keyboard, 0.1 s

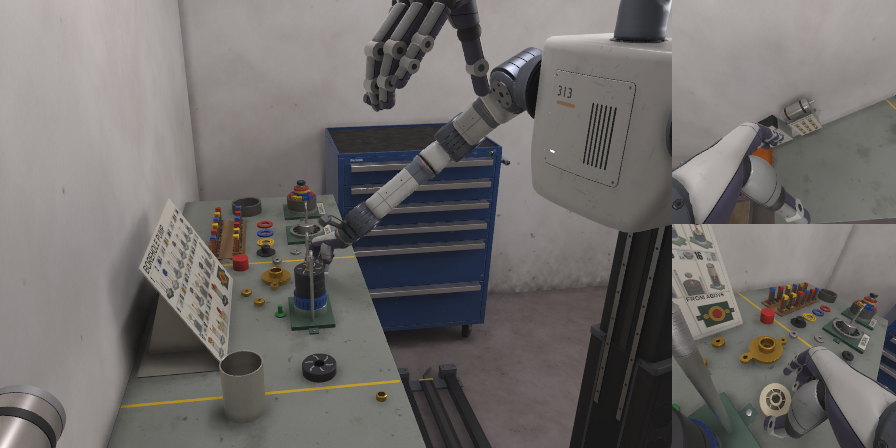R -69 736 1410, -33 92 -20, -53 -1 85, 44, tips 15 6 125, 15 87 126, 6 44 75, -10 40 67, -22 39 60. L 89 92 550, 0 100 0, 92 0 38, 96, tips 15 12 123, 21 -106 124, 4 -106 125, -13 -107 122, -28 -104 102. Base. Camera 1589, 0 39 92, 100 1 0

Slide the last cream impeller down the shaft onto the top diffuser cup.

R> f4 q1 x1
